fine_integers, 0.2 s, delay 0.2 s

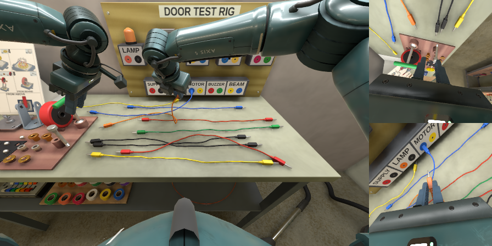R 553 22 113, 56 -17 -81, -45 -88 -12, 11. L 415 309 145, -1 57 -82, -100 0 1, 24. Base. Head 0 40. Camera 114 0 336, 77 0 -64, 0 -100 0
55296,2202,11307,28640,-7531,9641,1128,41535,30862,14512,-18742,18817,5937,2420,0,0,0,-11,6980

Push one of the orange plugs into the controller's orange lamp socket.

59802,5033,9483,30553,-3621,9977,28,41519,30844,14502,-18744,18817,5940,2420,25,5,2,-28,6971
